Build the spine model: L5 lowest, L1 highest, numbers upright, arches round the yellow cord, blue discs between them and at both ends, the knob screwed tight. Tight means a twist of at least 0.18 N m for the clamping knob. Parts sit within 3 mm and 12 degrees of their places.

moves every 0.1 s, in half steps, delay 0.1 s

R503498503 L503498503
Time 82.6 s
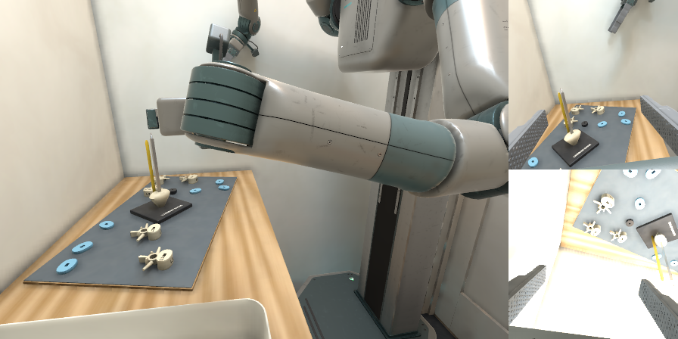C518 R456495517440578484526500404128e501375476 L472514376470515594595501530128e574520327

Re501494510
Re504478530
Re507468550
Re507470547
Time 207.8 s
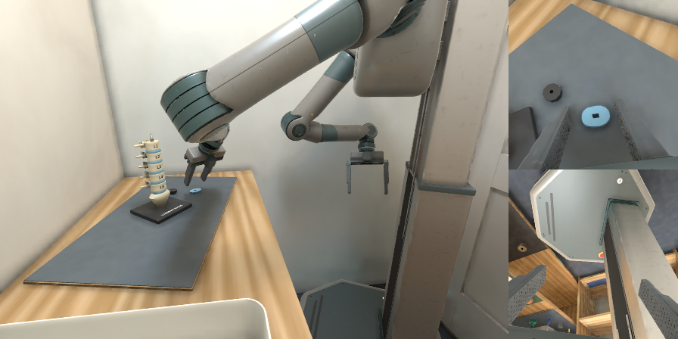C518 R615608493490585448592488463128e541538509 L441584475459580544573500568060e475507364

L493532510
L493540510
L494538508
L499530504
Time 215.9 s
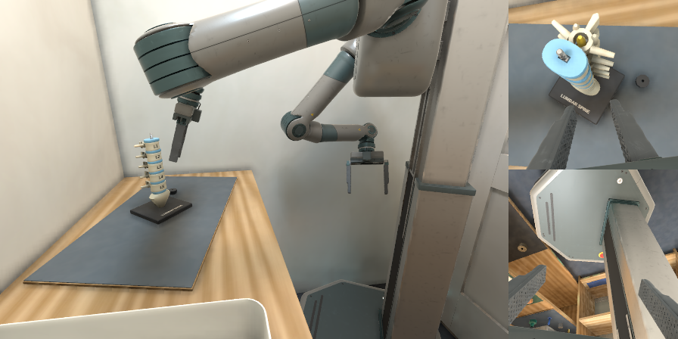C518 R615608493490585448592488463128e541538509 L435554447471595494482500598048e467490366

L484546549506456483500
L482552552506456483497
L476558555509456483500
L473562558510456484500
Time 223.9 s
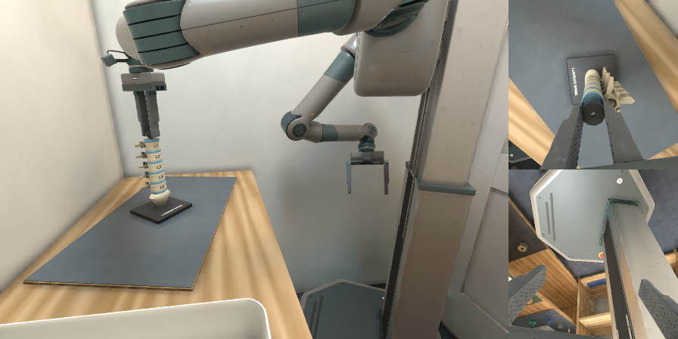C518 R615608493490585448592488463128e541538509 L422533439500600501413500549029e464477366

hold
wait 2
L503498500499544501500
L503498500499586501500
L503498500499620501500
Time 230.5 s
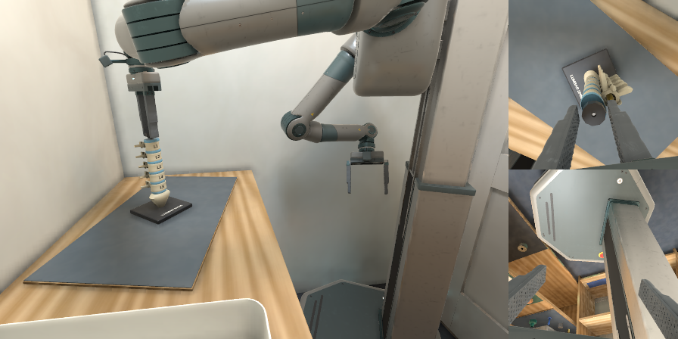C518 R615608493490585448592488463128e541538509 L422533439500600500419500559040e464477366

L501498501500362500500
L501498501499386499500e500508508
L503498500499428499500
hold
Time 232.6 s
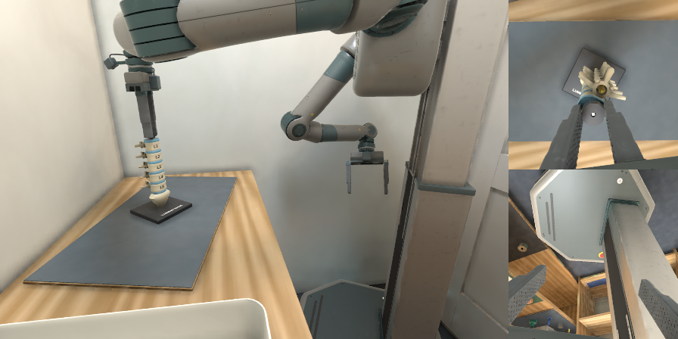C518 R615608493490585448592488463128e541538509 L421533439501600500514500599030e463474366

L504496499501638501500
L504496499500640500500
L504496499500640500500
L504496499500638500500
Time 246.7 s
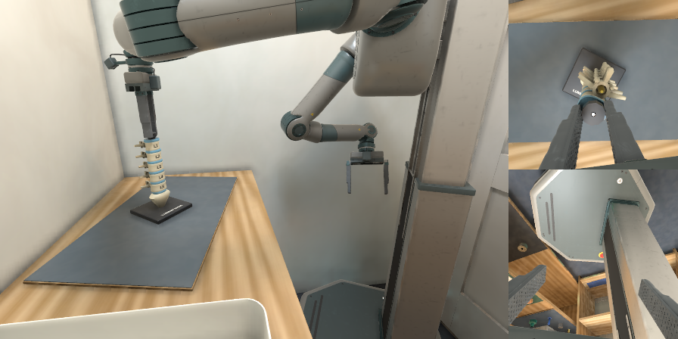C518 R615608493490585448592488463128e541538509 L421533439500600500516500599031e463474366

L504496499500638500500
L504496499500640500500
L504496499500640500500
L504496499500640500500
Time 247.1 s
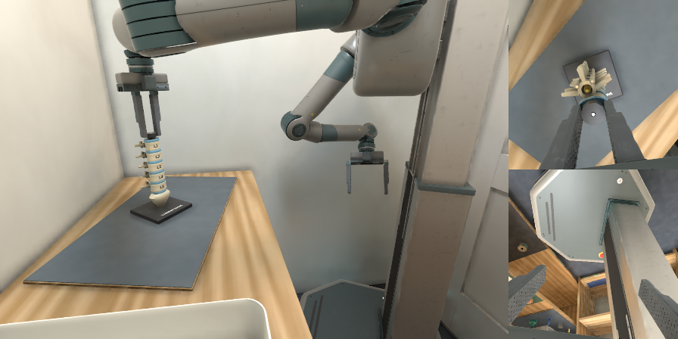C518 R615608493490585448592488463128e541538509 L421533439500600500582500557031e463472365

L504496499500638500500
L504496499500638500500
L504496499500638500500
L504496499500638500500
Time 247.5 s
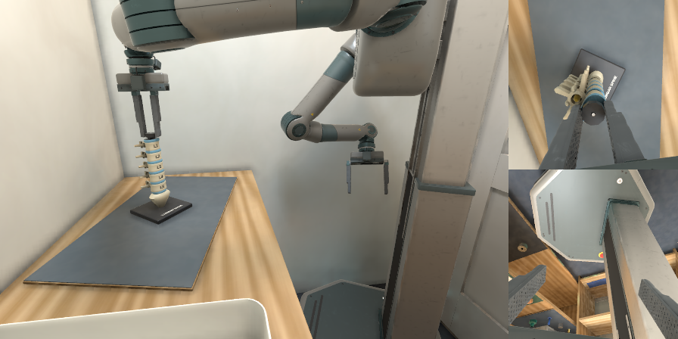C518 R615608493490585448592488463128e541538509 L422533439500600500598500481031e463471365

L504496499500640500500
L503496500500640500500
L503496500500640500500
L501496499500638500500
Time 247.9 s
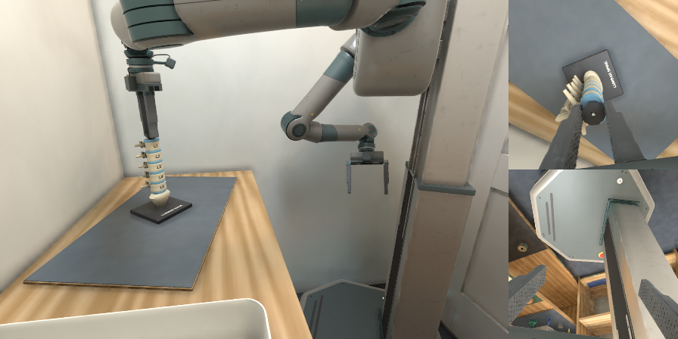C518 R615608493490585448592488463128e541538509 L422533439500600500554500416031e463469365

L501496499500638500500
L503496500500638500500
L503496500501638499500
L503496500501638499500
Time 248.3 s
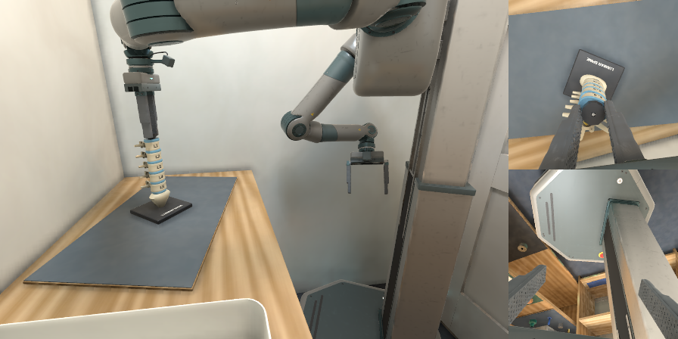C518 R615608493490585448592488463128e541538509 L422533439500600500476500403031e463468365

L503496500501614499500
L503496500501572501500
hold
hold
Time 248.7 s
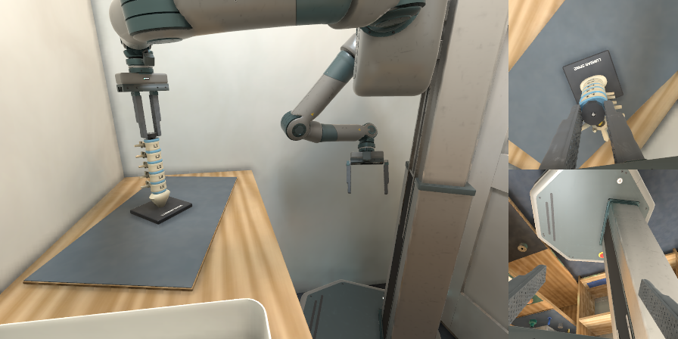C518 R615608493490585448592488463128e541538509 L422534439500600500426500433031e463468364

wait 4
L503494503
hold
hold
L503494503501500499510
L503494503501500499509
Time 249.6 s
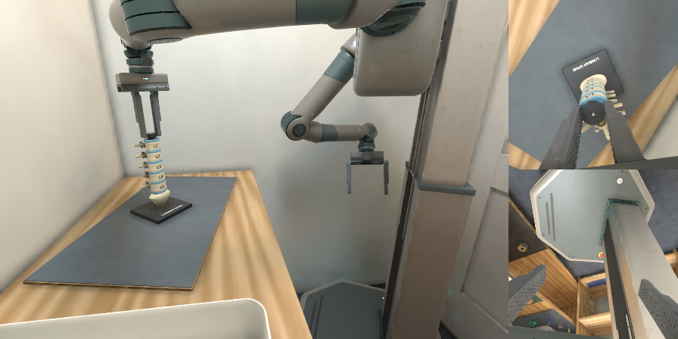C518 R615608493490585448592488463128e541538509 L422534439500600500425500434031e463468365

hold
L504498501500500500500
L503498500500478500500e497492506
L503498500500436500500
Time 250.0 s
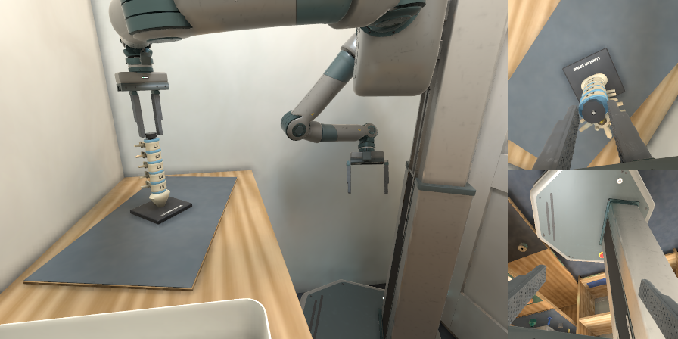C518 R615608493490585448592488463128e541538509 L422533439501600501425501434040e463467365

L503498500500398500500
L504498499500376500500
L503498500499368499500
L503498500499366499500
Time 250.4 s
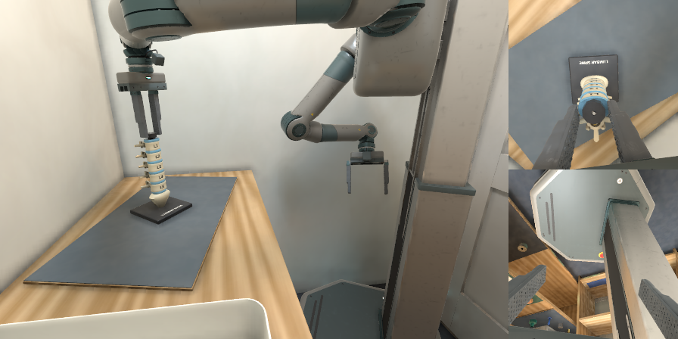C518 R615608493490585448592488463128e541538509 L422533439500600501472501404040e463467364

L501498501500366500500
L504498501499366501500
L504498501499366501500
L504498501500366500500
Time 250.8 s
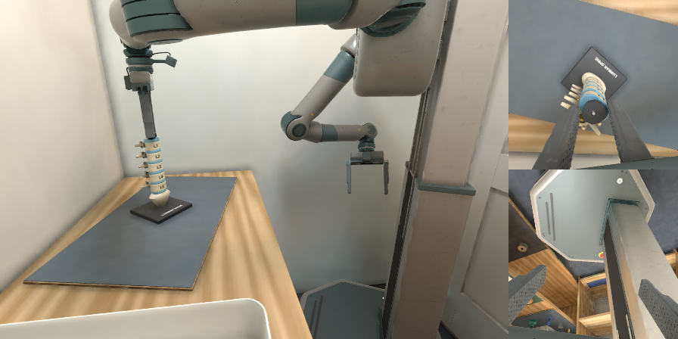C518 R615608493490585448592488463128e541538509 L422533439500600500548500412040e463469365

L503498500500366500500
L503496500500366500500
L503496500500366500500
L501498501500366500500
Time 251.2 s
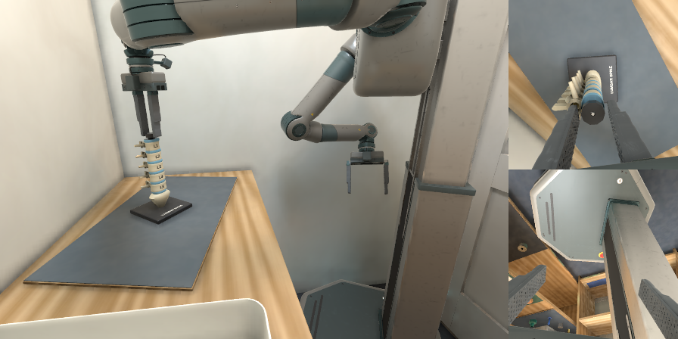C518 R615608493490585448592488463128e541538509 L422533439500600500596500471040e463470365

L501498501500366500500
L504498501500366500500
L504498501500366500500
L504496501500366500500
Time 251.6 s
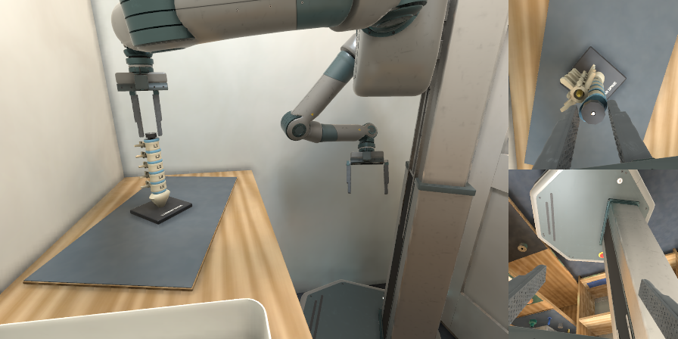C518 R615608493490585448592488463128e541538509 L422533439500600500588500547040e463472365

L503496500500366500500
L503498500500366500500
L503498500499366499500
L503498500499368499500
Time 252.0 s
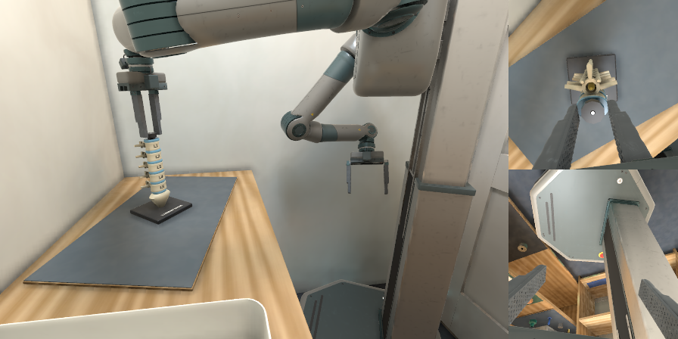C518 R615608493490585448592488463128e541538509 L422533439500600500530499595040e464474365

L503498500497368500500
L501498501499366501500e500506506
L504498501499366501500
L503498500500366500500
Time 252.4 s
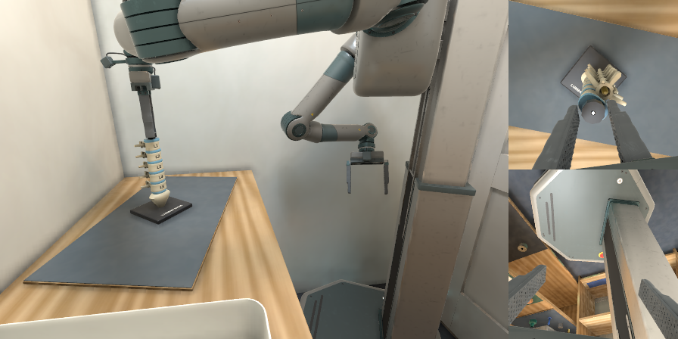C518 R615608493490585448592488463128e541538509 L422533439501600500455500589040e464475366

L503498500500390500500
L503498500500430500500
hold
hold
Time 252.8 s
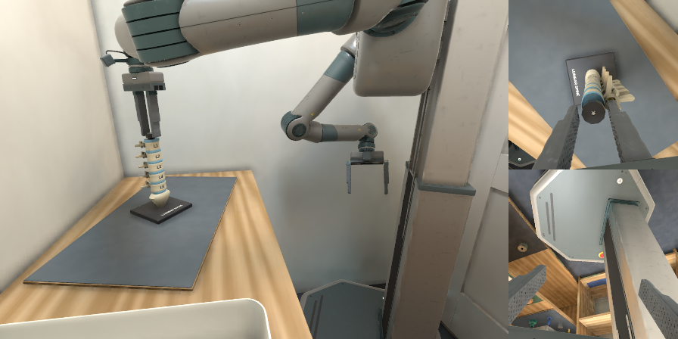C518 R615608493490585448592488463128e541538509 L422533439501600500413500550040e464477366

L503496500500498500482
hold
hold
hold
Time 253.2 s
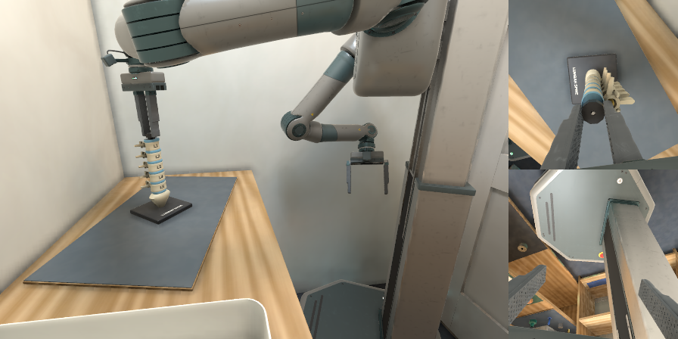C518 R615608493490585448592488463128e541538509 L422533439501600500412500548029e464477366

L504496501500524500500
L504496501500566500490
L504496501500604500500
L503496500500626500500
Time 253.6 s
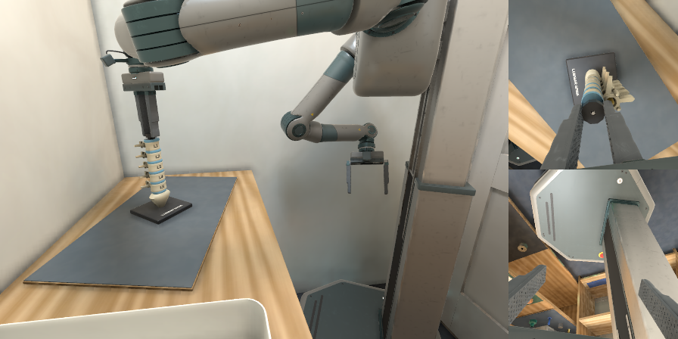C518 R615608493490585448592488463128e541538509 L422533439501600500424500565029e464476366

L503496500500632500500
L503496500500634500500
L503496500500634500500
L503496500500634500500
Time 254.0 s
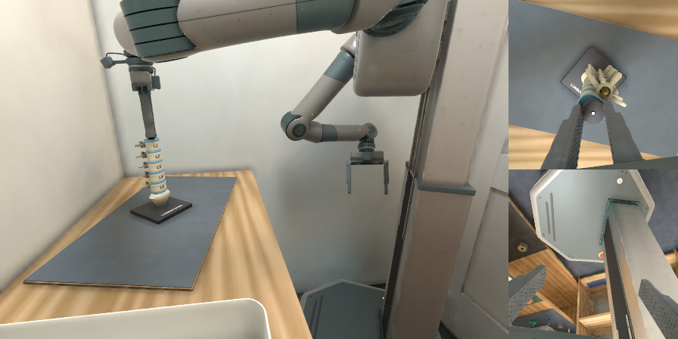C518 R615608493490585448592488463128e541538509 L422533439501600500490500599029e463474366

L504496501501634501500
L504496501501634501500
L504496501501634501500
L503496503501634501500
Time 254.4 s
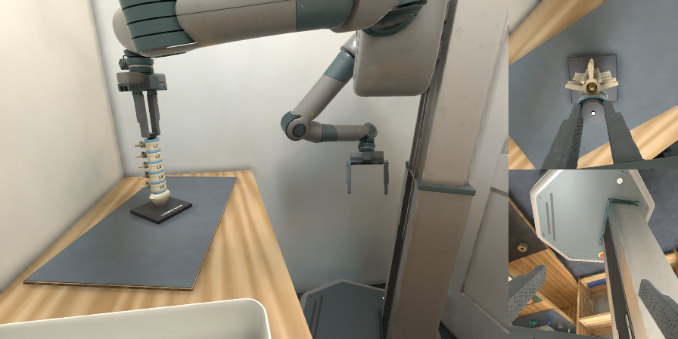C518 R615608493490585448592488463128e541538509 L422533439500600499563500578029e463472365

L503496503500634500500
L503496503501634499500
L503496503501634499500
L504496501501634499500
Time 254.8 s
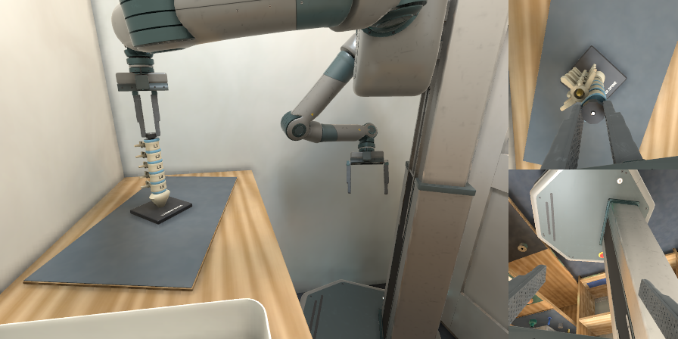C518 R615608493490585448592488463128e541538509 L422533439500600499599500512029e463471365

L504496501501634499500
L504496501501634499500
L504496501501634499500
L504496501501634499500
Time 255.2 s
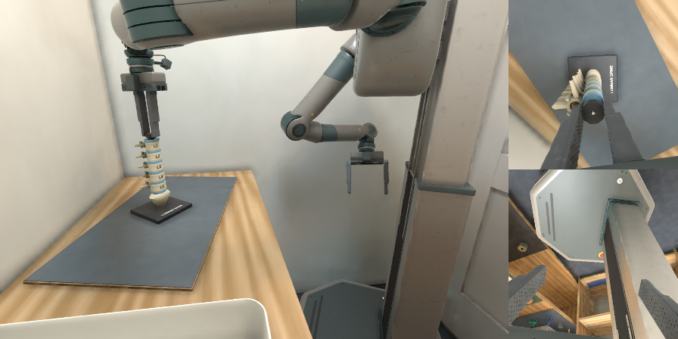C518 R615608493490585448592488463128e541538509 L422533439500600500579500438029e463470365

L504496501501624499500
L504496501501606499500
L504496501500590500500
L504496501500582500500
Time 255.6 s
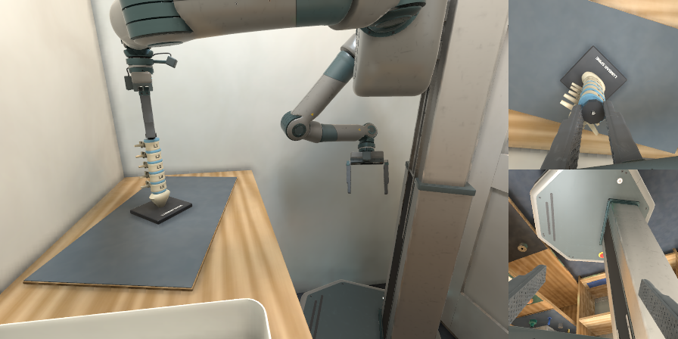C518 R615608493490585448592488463128e541538509 L421533439500600500522500402029e463469364

L504496501500578500500
L504496501500578500500
L504496501500564500500
L504496501500542500500
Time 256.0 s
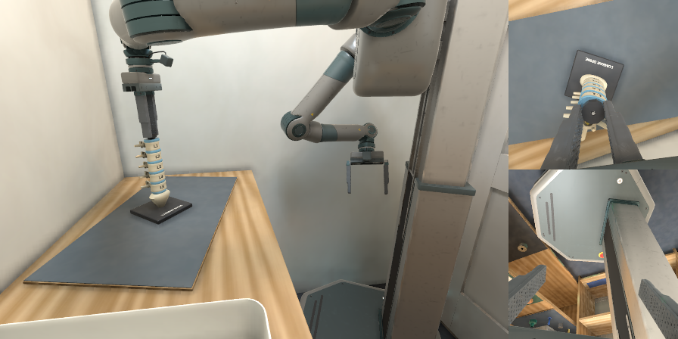C518 R615608493490585448592488463128e541538509 L422533439500600500478501402029e463468364

L503498500500490500500
hold
hold
hold
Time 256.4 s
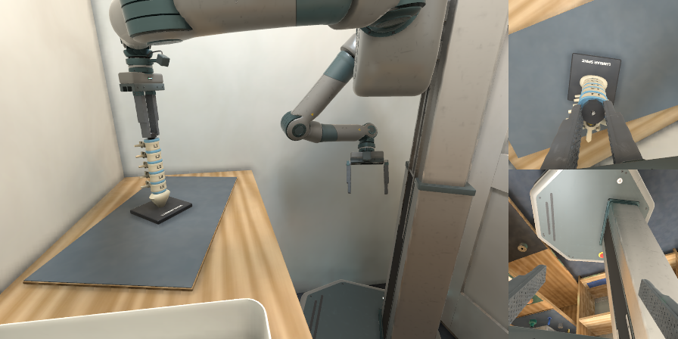C518 R615608493490585448592488463128e541538509 L422533439500600500475501403029e463468364

hold
L504498501500496500517
hold
L504496501
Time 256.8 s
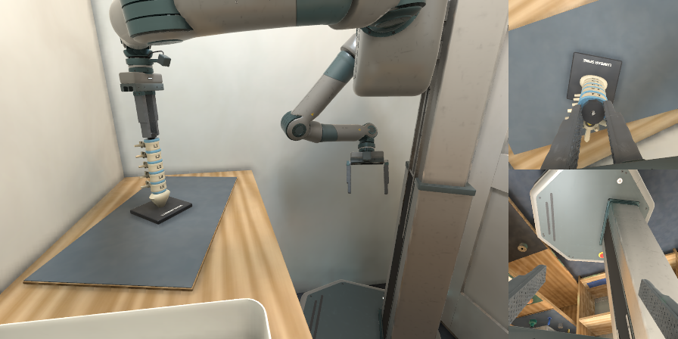C518 R615608493490585448592488463128e541538509 L422533439500600500477501403043e463468364

hold
hold
hold
L501494501
L501482501
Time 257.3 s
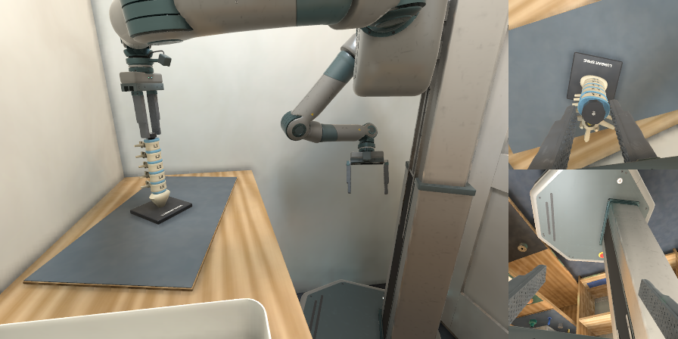C518 R615608493490585448592488463128e541538509 L422533439500600501478501402046e463468364

L503466500500500500503
L511440500
L524424499500500500510
L554426500
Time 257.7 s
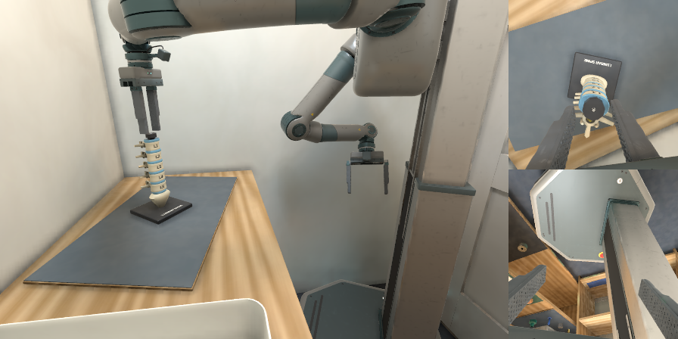C518 R615608493490585448592488463128e541538509 L422527439500600501478501402058e463465364

L583442502500500500509
L599458500
L599470500500500500503
L581480499
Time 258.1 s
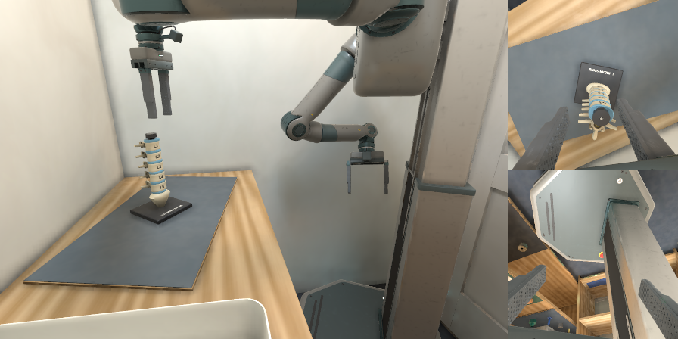C518 R615608493490585448592488463128e541538509 L435518439500600501478501402070e464462359

L558486502499500499500
L535492501
hold
hold
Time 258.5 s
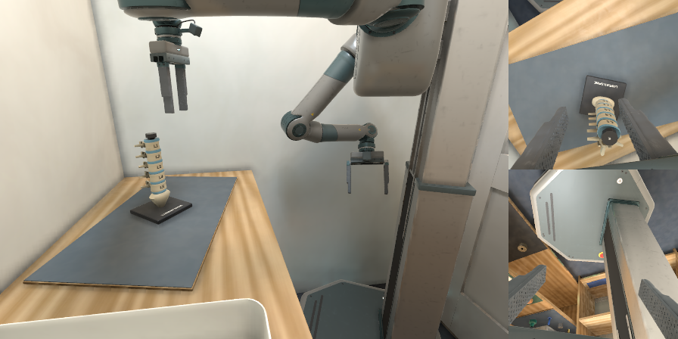C518 R615608493490585448592488463128e541538509 L444516439500600500478500402070e464461358

hold
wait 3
L501500501
hold
hold
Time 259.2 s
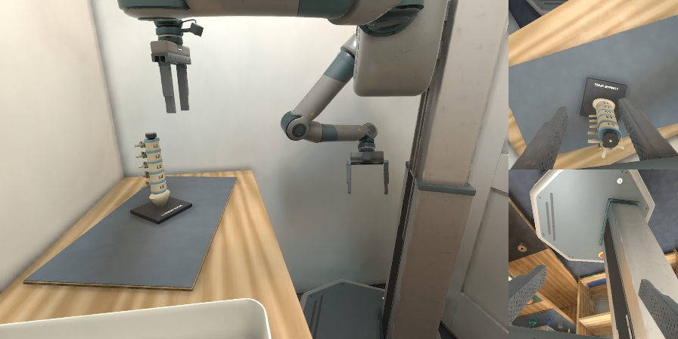C518 R615608493490585448592488463128e541538509 L444516439500600500478500402070e464461358

hold
hold
hold
hold
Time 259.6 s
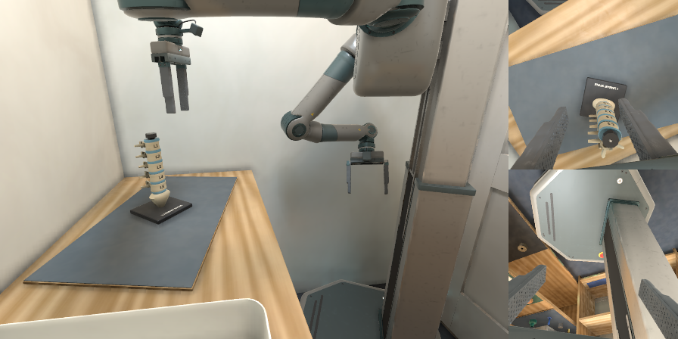C518 R615608493490585448592488463128e541538509 L444516439500600500478500402070e464461358

hold
hold
hold
hold
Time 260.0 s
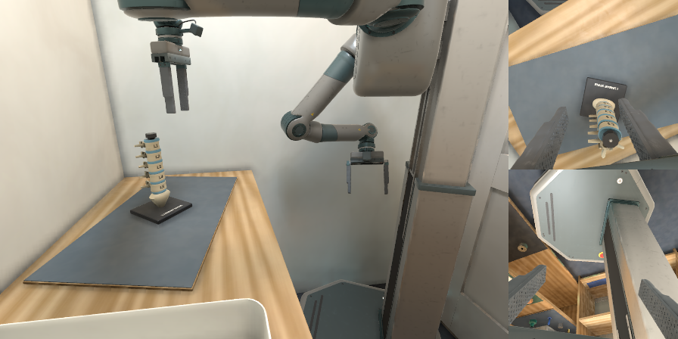C518 R615608493490585448592488463128e541538509 L444516439500600500478500402070e464461358

done
